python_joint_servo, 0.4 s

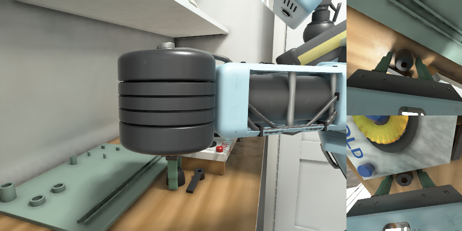R joints 120 50 -90 129 90 -90 -15, 398 -195 16, -1 0 -100, 100 6 -1, 65. L joints 128 54 -99 124 -89 85 -92, 426 227 15, 1 1 -100, 31 -95 -1, 62. Torso joints 357. Base. Camera 179 714 287, 44 -87 -21, -89 -44 -3
right.servo_j([2.089, 0.879, -1.567, 2.246, 1.565, -1.576, -0.263])
right.gripper.move(0.065)
left.servo_j([2.229, 0.935, -1.734, 2.168, -1.556, 1.487, -1.598])
left.gripper.move(0.062)
torso.move(0.357)
base.move(0.000, 0.000, 0.000)

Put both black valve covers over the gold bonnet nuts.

right.gripper.move(0.042)
left.servo_j([2.230, 0.934, -1.733, 2.168, -1.553, 1.488, -1.598])
left.gripper.move(0.042)
